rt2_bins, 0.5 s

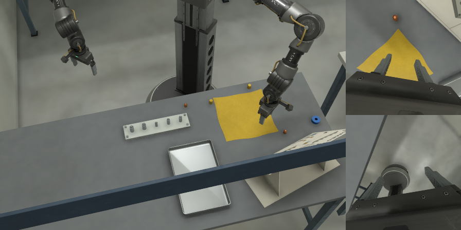R 504 -274 172, 0 0 -100, 0 -100 0, 110. L 279 596 101, 0 0 -100, 98 -18 0, 62. Base. Camera 1358 783 1690, -46 -30 -84, -51 86 -3

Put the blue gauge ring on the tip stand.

0 128 128 128 128 128 128 0 67 203 125 128 128 128 112 128 128 128
